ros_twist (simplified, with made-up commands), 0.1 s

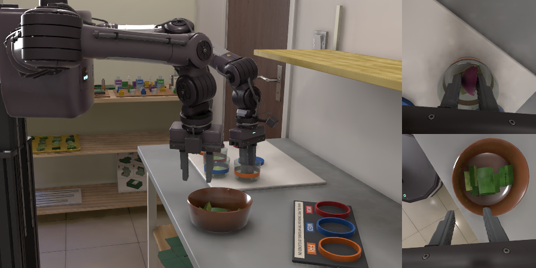R 438 -273 135, 3 18 -98, 98 -18 0, 42. L 589 50 48, 6 -6 -100, -71 -70 0, 24. Base. Camera 435 -1265 490, 1 97 -25, 100 0 2

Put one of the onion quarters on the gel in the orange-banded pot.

right_twist: {linear: {x: 0.000, y: 0.000, z: 0.000}, angular: {x: 0.00, y: 0.00, z: 0.00}}
right_gripper: {position: 0.042}
left_twist: {linear: {x: 0.000, y: 0.003, z: -0.004}, angular: {x: 0.00, y: 0.00, z: 0.00}}
left_gripper: {position: 0.031}
cmd_vel: {linear: {x: 0.000, y: 0.000}, angular: {z: 0.00}}
